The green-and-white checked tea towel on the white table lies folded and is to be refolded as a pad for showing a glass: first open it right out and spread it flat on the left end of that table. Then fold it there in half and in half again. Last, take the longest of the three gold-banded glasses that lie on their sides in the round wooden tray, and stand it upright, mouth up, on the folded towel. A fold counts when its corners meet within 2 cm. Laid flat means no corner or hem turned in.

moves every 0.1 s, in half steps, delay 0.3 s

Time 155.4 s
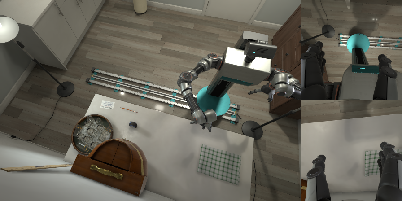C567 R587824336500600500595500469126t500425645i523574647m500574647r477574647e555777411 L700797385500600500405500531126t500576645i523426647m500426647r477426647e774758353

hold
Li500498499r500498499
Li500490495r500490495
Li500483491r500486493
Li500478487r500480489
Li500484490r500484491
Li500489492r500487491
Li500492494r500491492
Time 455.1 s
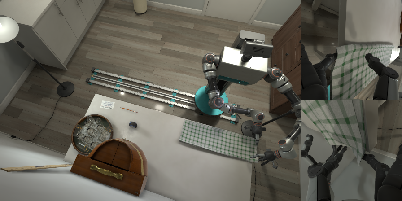C567 R713867311510562422544568559038t500468645i523603629m500524646r477603629e627831387 L700866276430570487429433523055t500541645i523397629m500469646r477398629e788813354

R504502502t500505500m500495500 L503502501t500495500m500505500
R504504502t500505500m500495500 L504502500t500495500m500504500
R502504503t500505500m500495500 L504504500t500495500m500504500
R502502503t500505500m500495500 L504504500t500495500m500504500
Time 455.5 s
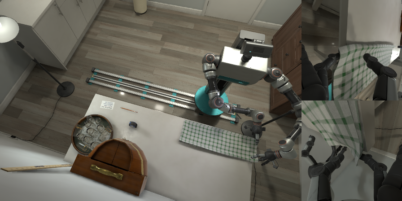C567 R713868312510562422544568559028t500473645i523603629m500519646r477603629e627831387 L700866276430570487429433523046t500537645i523397629m500473646r477398629e788813354

R502504503t500505500m500495500 L503504498t500495500m500504500
R503504505t500505500m500495500 L503504498t500495500m500504500
R503504505t500505500m500495500 L503504498t500495500m500504500
Rt500505500m500495500 L506504499t500495500m500504500
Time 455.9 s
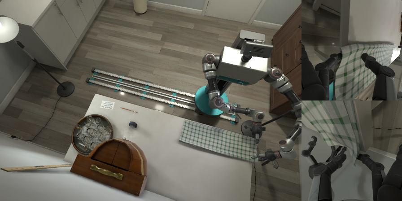C567 R714869313510562422544568559016t500479645i523603629m500513647r477603629e628832387 L702867276430570487429433523035t500531645i523397629m500479646r477398629e789814355

Rt500505500m500495500 L506504499t500495500m500504500
Rt500505500m500495500 L503504498t500495500m500504500
Rt500505500m500495500 L503504498t500495500m500504500
Rt500505500m500495500 L504504500t500495500m500504500
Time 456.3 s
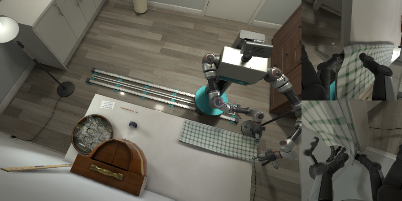C567 R714869314510562422544568559005t500484645i523603629m500507647r477603629e628832387 L703868276430570487429433523025t500526645i523397629m500483646r477398629e789814355

Rt500506500m500494500 L504504500t500495500m500504500
Rt500507499 L503504498t500495500m500505500
R500502500t500503499m500495498 L503504498t500495500m500505500
Rt500514494i500497502m500479489r500498501 Lt500495500m500505500
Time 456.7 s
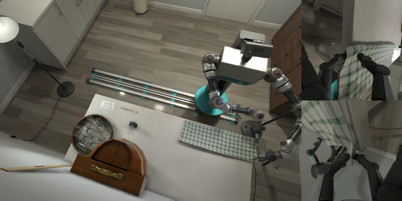C567 R714869314510562422544568559001t500487646i523603629m500506648r477603629e628832387 L704869275430570487429433523016t500521645i523397629m500487646r477398629e789815355

Rt500523488i500494505m500465477r500496504 Lt500495500m500505500
Rt500530482i500494505m500457467r500494505 Lt500495500m500505500
Ri500494505r500494505 Lt500495500m500505500
Rt500529483i500494505r500494505 Lt500495500m500505500
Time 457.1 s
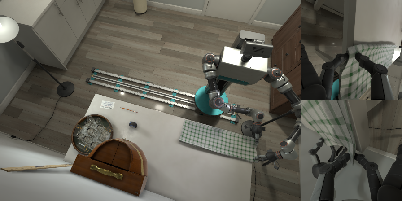C567 R714870314510562422544568559000t500488646i523600631m500506649r477600631e628833387 L704870275430570487429433523005t500516645i523397629m500493647r477398629e789815355

Ri500493505r500494505 Lt500494500m500505500
Ri500493504r500493505 Lt500494499
Ri500493504 Lt500495499m500504499
Ri500493504 Lt500487494i500502502m500519490r500501501
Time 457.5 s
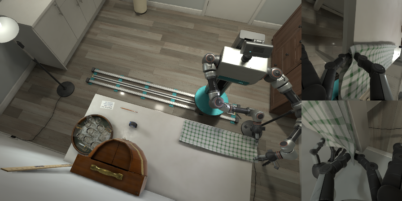C567 R714870314510562422544568559000t500489646i523593637m500506649r477594636e628833387 L704869275430570487429433523000t500513646i523397629m500495648r477398629e789815355

R500498500i500493504r500497502 Lt500478489i500506505m500533479r500503503
R498494501501502497500i500493504r500497502 L498494501499500498500t500471483m500542468r500506505
R496488500500506493500i500493503 L492486502497500495500i500506505r500506505
R491478501500510488500 L489478505495500491500i500506505r500506505
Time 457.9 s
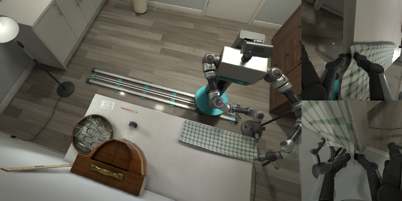C567 R714870314510562422544568559000t500489646i523585642m500506649r477589640e628832387 L704869275430570487429433523000t500511646i523399631m500495648r477398630e789815355

R488472503502514485500 L484470505494498487500i500506505r500506505
R483464503502518480500e487496498 L478462506492498484500i500507505r500507505
R482458504503520477500 L472456508491500482500r500507504
R479456504502522476500 L468454510493500481500m500543467r500507504
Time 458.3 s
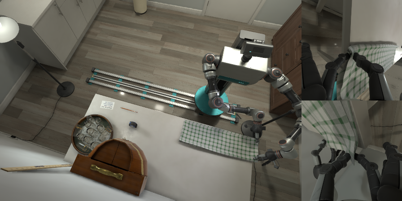C567 R712865314509562422553563556000t500489646i523578645m500506649r477586642e627833387 L702865276434574485425438524000t500509645i523406637m500494649r477405635e789812354

R475458506502522476500 L470456511493500481500i500503502r500507504e484464489
R472460508502522476500 L470458511490500480500i500503502r500507504
R468460510502524476500 L467458511490502483500r500507504
R468460510500524477500 L465460512490502483500i500501500r500507503
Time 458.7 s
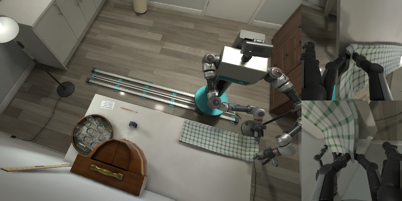C567 R708856315508562422572551547000t500489645i523578645m500506649r477586642e623833387 L696855278445581480417451528000t500509645i523411640m500494649r477413640e786805352

R467460508500524477500 L467462511491502482500
R467462511502524476500 L465462512491502482500i500501500
R467462511502524476500 L465460512490502483500i500503502
R468462510500524477500 L465460512490502483500i500505503
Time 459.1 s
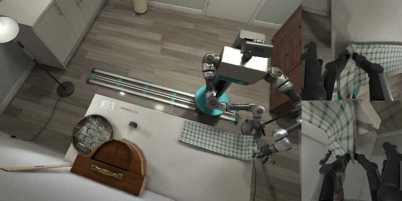C567 R701848317506561421586538535000t500489645i523578645m500506649r477586642e621835387 L690848280455586475412464531000t500509645i523414642m500494649r477421644e782800350

R468462510500524477500 L465462512490502483500i500504502
R467462511501524478500 L465462512491502482500i500501500
R467462511501522478500 L467462511491502482500i500501500e456466489
R475468508500518481500 L472468508492502486500i500502501e463468492
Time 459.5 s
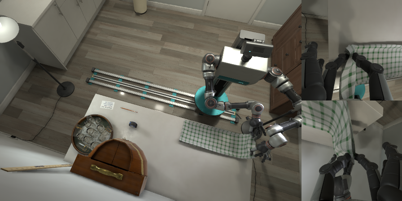C567 R694839319503561421596520519000t500489645i523578645m500506649r477586642e618837388 L682839282467589469409478535000t500509645i523417643m500494649r477422645e775794347

R482478504501514486500 L481476507494502490500i500503501e475476497
R492488502500508493500 L490490503i500503501
R498496501 L497496499499500498500
L500500500i500501500
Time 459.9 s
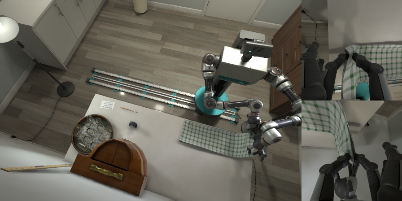C567 R687831321501562421600503503000t500489645i523578645m500506649r477586642e618839389 L675831284477590463408492537000t500509644i523420644m500494649r477422645e765786344

hold
hold
hold
hold
hold
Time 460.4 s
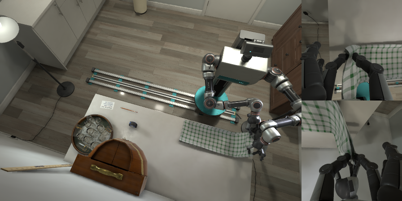C567 R687831321500562421600503502000t500489645i523578645m500506649r477586642e618839389 L675831284478590463408493538000t500509644i523422645m500494649r477422645e764786344

B500495500
B500485500
B501473500
B501463500
B500454500
B501446500
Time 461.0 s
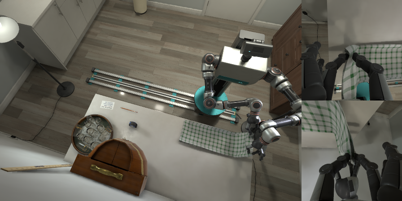C567 R685831322500562421600503502000t500489645i523578645m500506649r477586642e615839390 L673831285478590463408493537000t500509644i523422645m500494649r477422645e762786345

B501440501
B501437501
B501435500
B500435500
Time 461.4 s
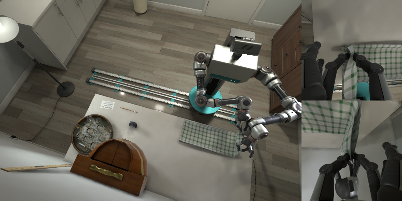C567 R666831328500562421600503502000t500489645i523578645m500506649r477586642e597839396 L654831291478590463408493538000t500509644i523422645m500494649r477422645e743786351

B501438500
B501442500
B500448500
B501456501
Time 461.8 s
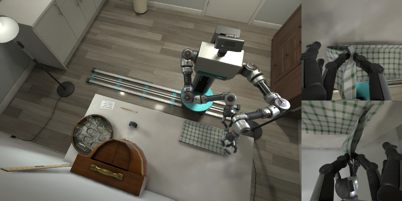C567 R639831337500562421600503502000t500489645i523578645m500506649r477586642e569839404 L627831300478590463408493537000t500509644i523422645m500494649r477422645e716786360

B501465501
B500475500
B500487500
hold
